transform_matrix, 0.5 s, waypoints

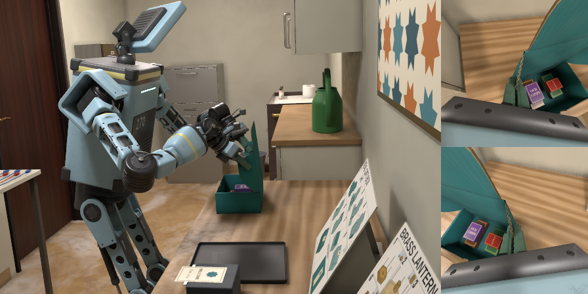R 502 -110 182, 61 36 -71, 55 -83 6, 2. L 483 157 184, 64 -29 -71, -46 -89 -5, 2. Base. Camera 725 -1728 612, -19 96 -21, 98 18 -6
right matrix: 0.569 0.555 0.607 0.502 0.429 -0.830 0.356 -0.110 0.702 0.057 -0.710 0.182; gripper: 0.002
left matrix: 0.612 -0.459 0.645 0.483 -0.358 -0.887 -0.292 0.157 0.706 -0.052 -0.707 0.184; gripper: 0.002
base: 0.000 0.000 0.000

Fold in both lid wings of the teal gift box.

right matrix: 0.546 0.085 0.834 0.470 0.057 -0.996 0.064 -0.087 0.836 0.013 -0.548 0.167; gripper: 0.000
left matrix: 0.561 0.026 0.828 0.454 0.014 -1.000 0.022 0.131 0.828 -0.001 -0.561 0.166; gripper: 0.000
